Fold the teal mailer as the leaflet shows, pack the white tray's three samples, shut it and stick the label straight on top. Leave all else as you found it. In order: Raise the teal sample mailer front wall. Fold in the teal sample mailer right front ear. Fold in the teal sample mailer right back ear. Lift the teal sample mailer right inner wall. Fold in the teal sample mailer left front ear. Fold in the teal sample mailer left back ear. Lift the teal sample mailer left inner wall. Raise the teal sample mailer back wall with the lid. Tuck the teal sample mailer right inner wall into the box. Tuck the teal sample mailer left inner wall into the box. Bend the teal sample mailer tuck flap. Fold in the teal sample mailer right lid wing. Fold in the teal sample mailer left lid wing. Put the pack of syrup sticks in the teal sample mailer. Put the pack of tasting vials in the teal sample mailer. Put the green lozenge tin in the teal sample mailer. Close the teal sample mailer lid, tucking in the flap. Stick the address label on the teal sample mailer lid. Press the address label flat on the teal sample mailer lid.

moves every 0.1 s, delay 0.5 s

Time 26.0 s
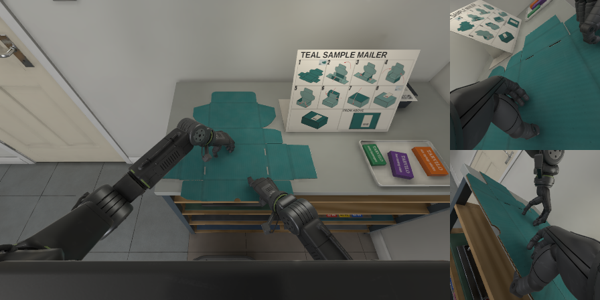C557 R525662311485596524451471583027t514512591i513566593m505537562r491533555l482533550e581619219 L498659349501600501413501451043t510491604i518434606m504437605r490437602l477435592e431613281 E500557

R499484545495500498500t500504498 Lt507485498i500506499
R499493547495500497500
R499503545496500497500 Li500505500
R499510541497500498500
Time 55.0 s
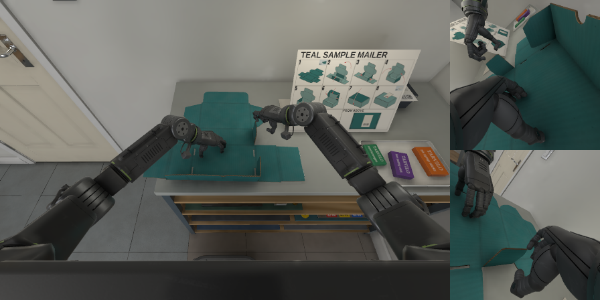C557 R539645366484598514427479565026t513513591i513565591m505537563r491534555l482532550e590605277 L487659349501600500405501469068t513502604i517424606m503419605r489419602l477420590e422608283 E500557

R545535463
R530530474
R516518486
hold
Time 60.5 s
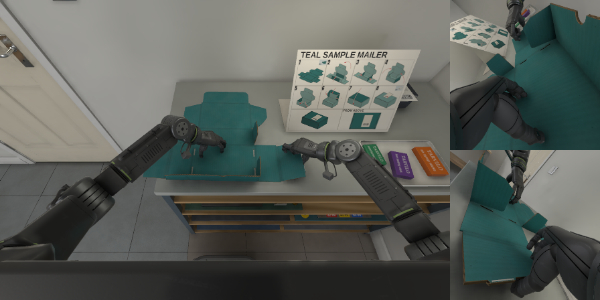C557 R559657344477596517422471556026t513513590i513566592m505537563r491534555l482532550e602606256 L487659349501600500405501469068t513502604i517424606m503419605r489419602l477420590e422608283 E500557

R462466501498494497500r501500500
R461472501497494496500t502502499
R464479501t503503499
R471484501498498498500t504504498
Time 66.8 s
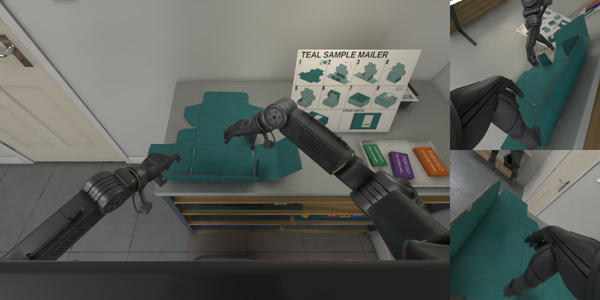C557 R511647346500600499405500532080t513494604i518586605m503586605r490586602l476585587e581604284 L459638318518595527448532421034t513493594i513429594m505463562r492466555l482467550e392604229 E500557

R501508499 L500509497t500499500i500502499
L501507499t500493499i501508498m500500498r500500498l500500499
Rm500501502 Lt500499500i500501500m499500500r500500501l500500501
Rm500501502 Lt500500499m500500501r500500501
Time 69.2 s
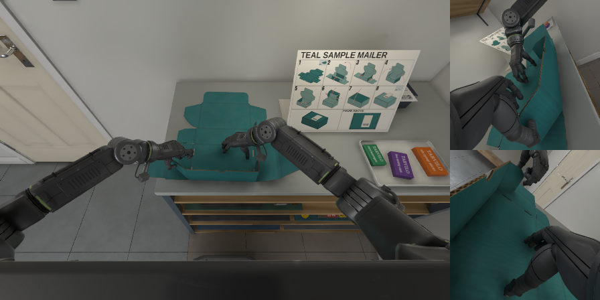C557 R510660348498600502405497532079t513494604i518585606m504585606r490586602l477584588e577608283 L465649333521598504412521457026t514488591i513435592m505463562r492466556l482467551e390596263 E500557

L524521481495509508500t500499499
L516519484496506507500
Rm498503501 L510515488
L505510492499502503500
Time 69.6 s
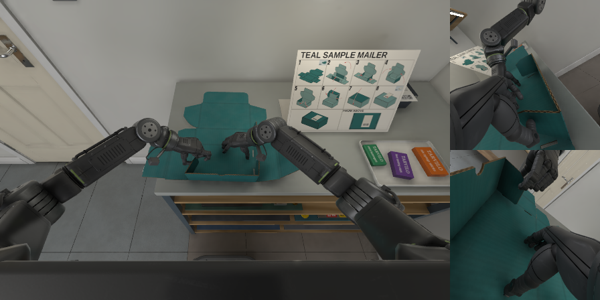C557 R509660348498600502405497532079t513494604i518585606m504585606r490586602l477584588e577608283 L480648330519597486402518489026t513487591i513435592m505463562r492466556l482467551e404600279 E500557

hold
hold
hold
L497494502500499498500t501500501
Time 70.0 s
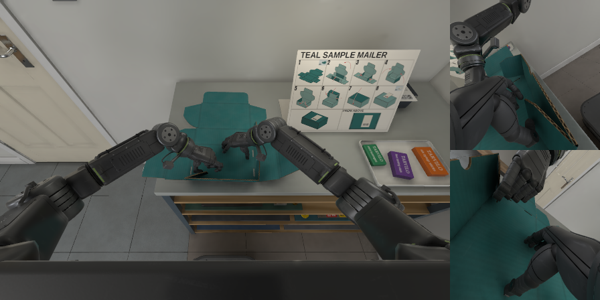C557 R509660348498600501405498532078t513494604i518585606m504585606r490586602l477584588e577608283 L486655324510597480401510496025t513486590i513435592m505463562r492466556l482467551e410602281 E500557

L489478507502496495500
Rm498502500 L479466514504492492500t502500501
L468464522507488492500t503501500
L460469526509483493500t502500500
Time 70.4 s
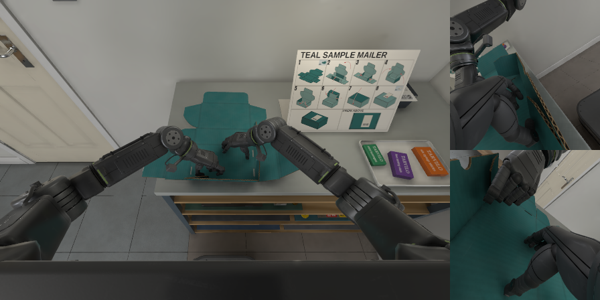C557 R509660348498600501405498532078t513494604i518585606m504585606r490586602l477584588e577608283 L487656323509598480400508497025t513486590i513435592m505463562r492466556l482467551e410602282 E500557

L453474522510477496500t500501500e459480473
L453476514510471498500t498500500
L459476508509467501500
Ri500500499 L467476504507465501500
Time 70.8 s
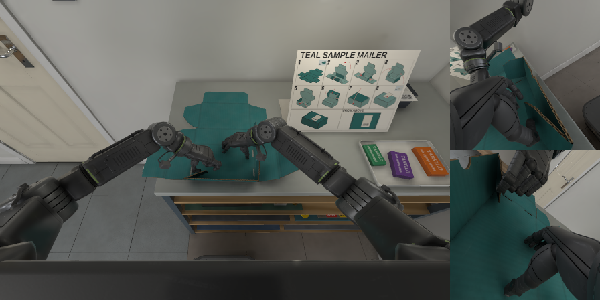C557 R509660348498600501405498532079t513494604i518585606m503585605r490586602l477584588e577608284 L482648327516597484402515491025t514487591i513435592m505463562r492466556l482467551e404600279 E500557

L474475502506464501500
Rm498503502 L478482508505468500500
L481500525504478500500
L482519543502488500500
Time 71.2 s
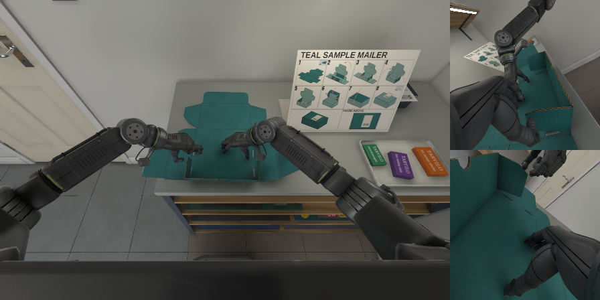C557 R509660348499600501405498532079t513494604i518585606m503585604r490586602l477584588e577608284 L468639333521598501409520464025t514487591i513435592m505463562r492466556l482467551e391593269 E500557

Ri500500501 L483534556
L483540561
L484541563
L485544562
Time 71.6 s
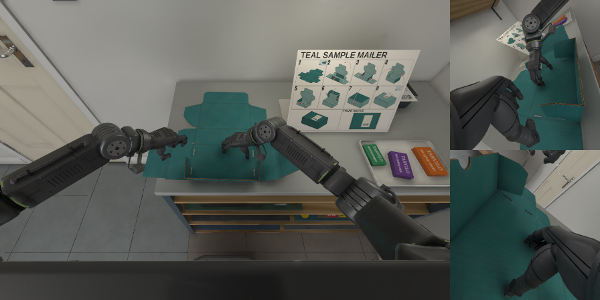C557 R509660348498600501405498532078t512494604i518585605m503585605r490586602l477584588e577608284 L459634336517598514426522436025t513487591i513435592m505463562r492466556l482467551e384589262 E500557

L489548558
L494547547
Rm499503501 L498533529
L500518514
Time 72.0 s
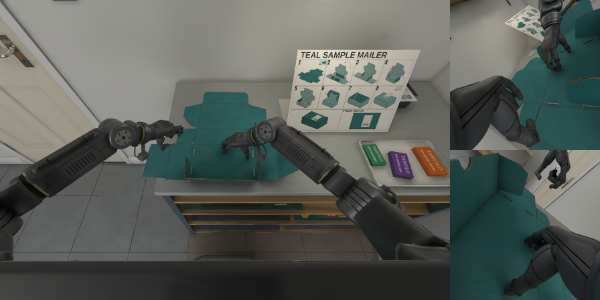C557 R509660348498600501405498532079t513494604i518585605m503585605r490586602l477584588e577608283 L454643352517597515429522433025t513487591i513435592m505463562r492466556l482467551e390592268 E500557

hold
Rm498503501
hold
hold
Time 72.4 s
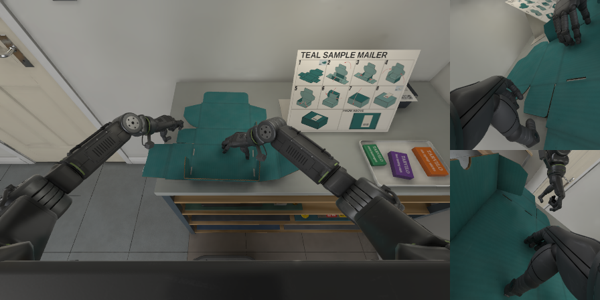C557 R509660348498600501405498532078t513494604i518585606m503585605r490586602l477584588e577608283 L450658369517597514429522433025t513487591i513435592m505463562r492466556l482467551e404599280 E500557

L502505500
L505510500
L509510500
L512506500
L513503500
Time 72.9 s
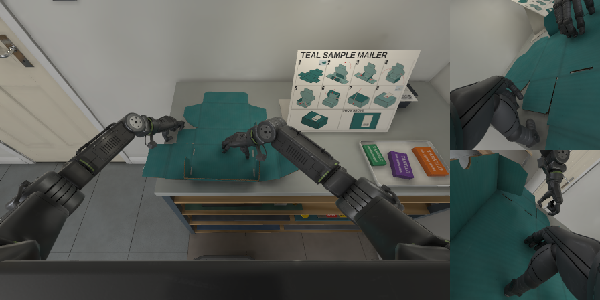C557 R509660348498600501405498532078t513494604i518585606m503585605r490586602l477584588e577608283 L450661371517597515429522433025t513487591i513435592m505463562r492466556l482467551e409600283 E500557

L512503500
L509500500
L506496499t502500501
L506490500t504500501
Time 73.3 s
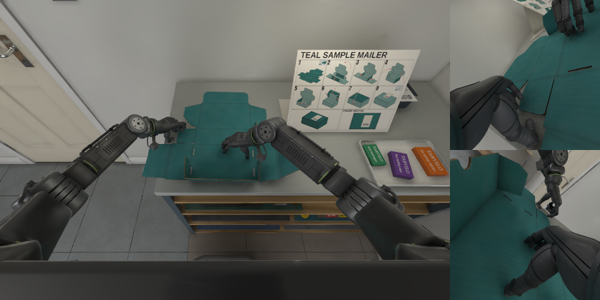C557 R509660348498600501405498532078t513494604i518585606m503585605r490586602l477584588e577608284 L452662372516597515429522433025t512486590i513435592m505463562r492466556l482467551e411601284 E500557

L507483500t505499500
Rt501504501 L510478499
L513475499t506498499
L517477499t507497499
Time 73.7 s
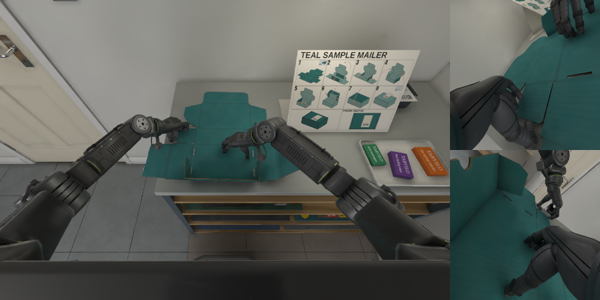C557 R510660348498600501405498532079t512494604i518585606m503585605r490586602l477584588e577608284 L455662371516598515429522433026t510488591i513435592m505463562r492466556l482467551e412601284 E500557

L519480499t508497498
Rm498505501 L518486499t509496498
L514492500
L501495500t509497499
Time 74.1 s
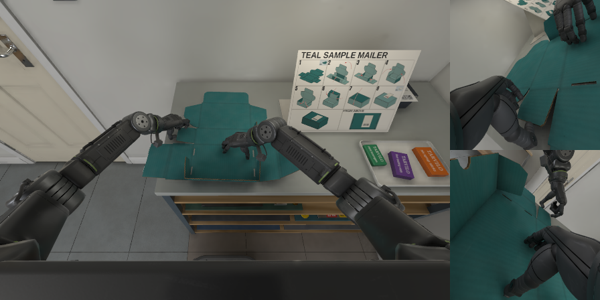C557 R510660348498600501405498532079t513494604i518585606m503584605r490586602l477584588e577608283 L457656371516598515429522433027t509489591i513435592m505463562r492466556l482467551e409599283 E500557

L485497501t508499500
Rm499505501 L473509501t507501500
L467524501t501501501
L476536500501500499500t495502501
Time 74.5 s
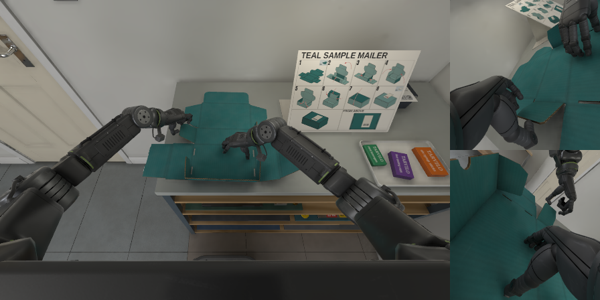C557 R510660348498600502405498532078t512494604i518585606m503585605r490586602l477584588e577608284 L460649372516598515429522433024t512486590i513435592m505463562r492466556l482467551e408597285 E500557

Rt500502500 L489540500t494502501
L499530500502500499500
L502518500
Rm498504501 Lt499500500
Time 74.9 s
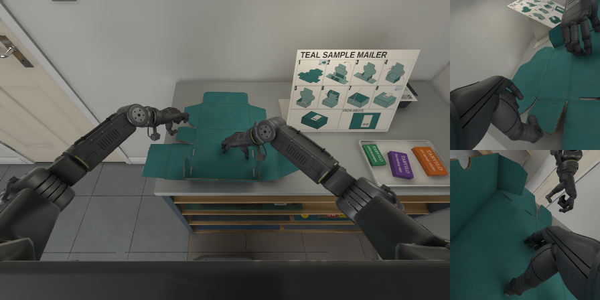C557 R509660348498600501405498532078t513495604i518585606m504586605r490586602l477584588e577608283 L455650371516598515429522433023t520485589i513435592m505463562r492466556l482467551e406597283 E500557

hold
hold
hold
L514501500500500499500
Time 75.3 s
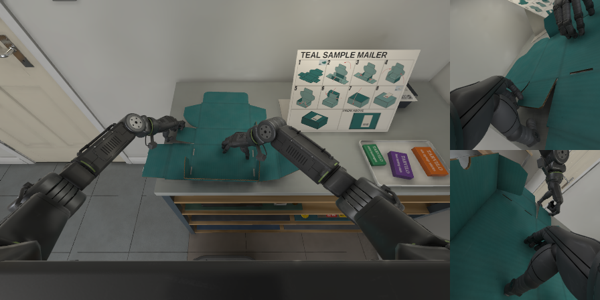C557 R509660348498600501405498532078t513495604i518585606m504586605r490586602l477584588e577608283 L451662371518597516429524434025t514487590i513435592m505463562r492466556l482467551e410602282 E500557

L527499500501500498500i500500499e505501503
L530491500503500496500
L524483499504500496500
L519475499
Rm498503501 L522472499500500500500i500500501
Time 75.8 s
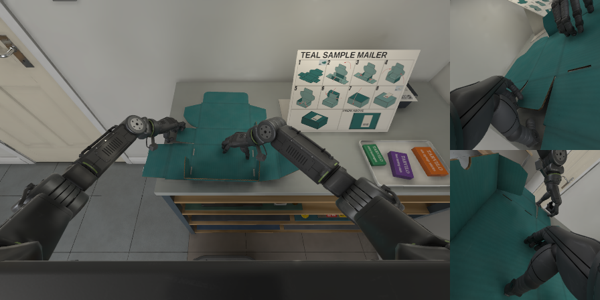C557 R509660348498600501405498532078t513495604i518585606m503586605r490586602l477584588e577608284 L452662371518597517429524434025t513487590i513435592m505463562r492466556l482467551e411602283 E500557

L529474500498500502500
Rm498504501 L535479500496500503500
L539487500496500503500t502500500
L541496499496500504500
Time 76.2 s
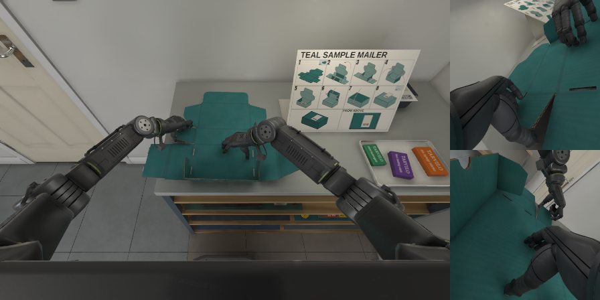C557 R509660348498600501405498532078t513495604i518585606m504585605r490586602l477584588e577608283 L460658371521596520430529434025t512487590i513435591m505463562r492466556l482467551e410602282 E500557

L540506499
L537515499498500502500
L532524500t507496499
L525528500t506496499
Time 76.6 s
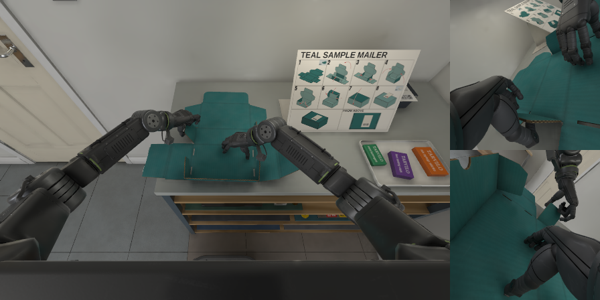C557 R509660348498600501405498532078t513494604i518585606m503585605r490586602l477584588e577608283 L469651371519597517430526434026t512487591i513435592m505463562r492466556l482467551e410599285 E500557

L516523500t503497499
L509517499t503498499
hold
L501505500t501500500
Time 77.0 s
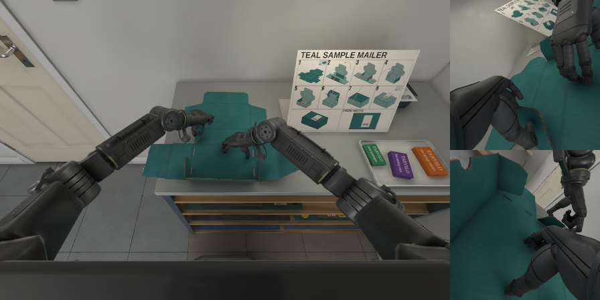C557 R509660348498600501405498532078t513494604i518585606m503585605r490586602l477584588e577608283 L482654371515598514428521433026t513488591i513435592m505463563r492466556l482467551e419601289 E500557

Lt500501500
L499498500t499501501
L493483500500502500500t498502501
L485465501500505500500
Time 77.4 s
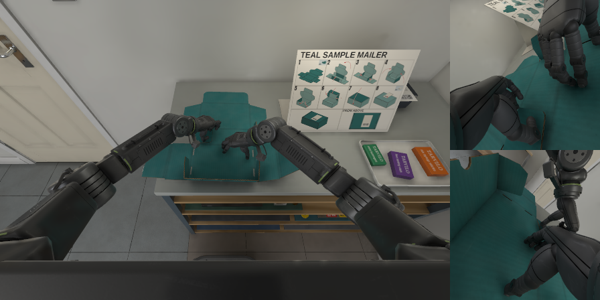C557 R509660348498600501405498532078t513495604i518585606m503586605r490586602l477584588e577608283 L486660370516598514429521433023t517485590i513435592m505463562r492466556l482467551e424603290 E500557

L468455501500505500500t498502501
L453456502t498501500
L440469502
Rm498503501 L434483500e462484487
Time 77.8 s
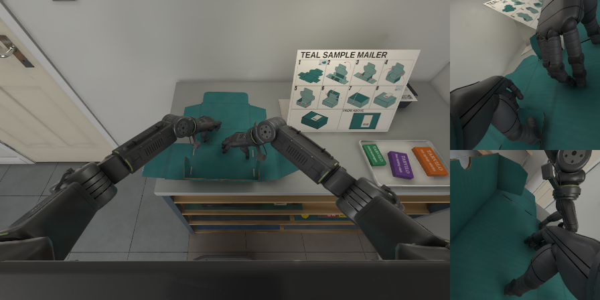C557 R509660348498600501405498532078t513495604i518585606m503586605r490586602l477584588e577608283 L486660370516598514429521433024t516485590i513435592m505463562r492466556l482467551e424603290 E500557

Rt499503500 L434498490500503500500
L436509478500505499500
L438516468500506499500
L439518464500506499500
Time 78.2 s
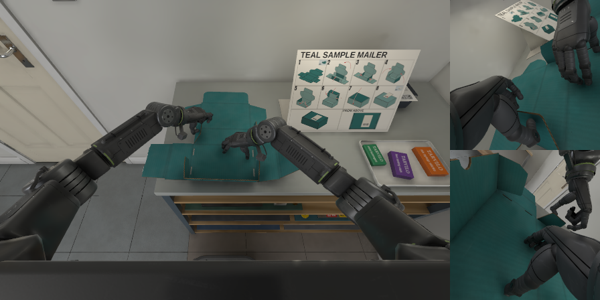C557 R509660348498600501405498532078t513495604i518585606m503586605r490586602l477584588e577608283 L473645371516598514426521437026t513487591i513435592m505463562r492466556l482467551e412597288 E500557

L439519463500507500500
Rm498502501 L441521462500507500500
L446529463
L455536466500503499500
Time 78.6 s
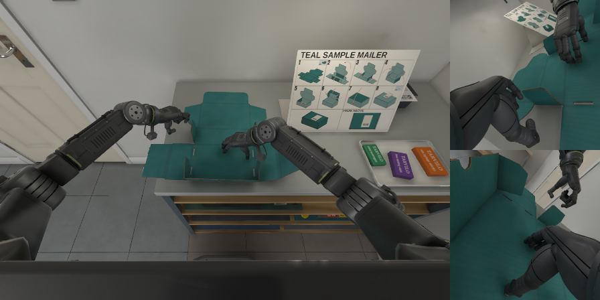C557 R509660347498600501405498532078t513495604i518585606m503586605r490586602l477584588e577608283 L455646366517598513424521439026t513487590i513435592m505463562r492466556l482467551e403595283 E500557

L470530476
L484518487500501500500
Rm498502501
Rt500502501
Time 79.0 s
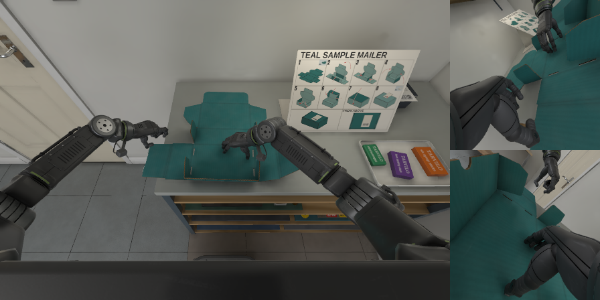C557 R510660348498600501405498532078t513495604i518585606m503586605r490586602l477584588e577608284 L434653353519597512419522445026t513487590i513435592m505463562r492466556l482467551e391595268 E500557

hold
Rt500503501m498502501
Rm498502501
hold
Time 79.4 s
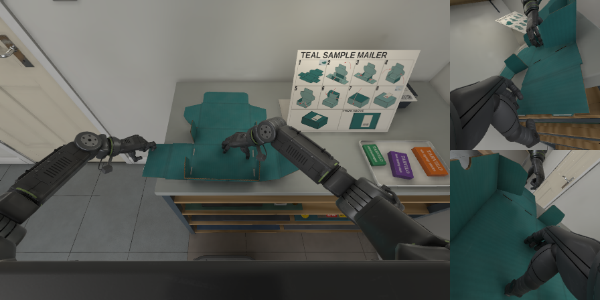C557 R510660348498600501405498532078t512495604i518585606m503586605r490586602l477584588e577608284 L426660347519597512419523447026t513487590i513435592m505463562r492466556l482467551e390596263 E500557

Rt501503500 L501501502
L501501504
hold
hold
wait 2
